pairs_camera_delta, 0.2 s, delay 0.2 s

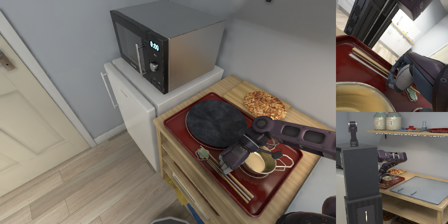R 204 214 530, -22 76 61, -80 22 -56, 0, tips 14 30 90, 16 45 91, 5 37 53, -9 36 47, -18 35 43. Base. Head -10 48. Camera 1383, 0 -66 -75

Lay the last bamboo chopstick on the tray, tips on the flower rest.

position x=+0 y=+9 z=+10 rotation rx=-0.1 ry=-0.1 rz=+0.0 grip=+1 thumb thumb_x=+2 thumb_y=+9 thumb_z=-4 index index_x=+2 index_y=-8 index_z=-5 middle middle_x=+0 middle_y=+0 middle_z=+0 ring ring_x=+0 ring_y=+0 ring_z=+0 little little_x=+0 little_y=+0 little_z=+0 | base forward=+0 left=+0 turn_left=+0.0
